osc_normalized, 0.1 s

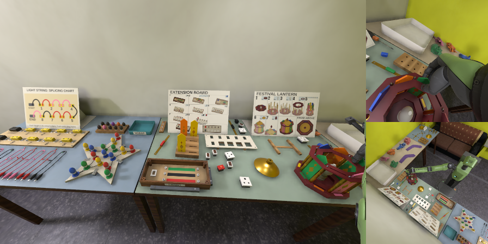R 527 -684 933, 10 -4 -99, 4 -100 5, 16, tips 15 30 124, 24 60 125, 7 61 125, -10 40 66. Base. Camera 138 9 1348, 81 8 -58, 10 -99 0

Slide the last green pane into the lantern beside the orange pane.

[-0.001, 0.005, 0.013, 0.000, 0.000, 0.000, 0.66, 0.000, 0.000, 0.000, 0.000, 0.000, 0.000, 0.000, 0.000, 0.000, 0.000, 0.000, 0.000, 0.000, 0.000, 0.000]
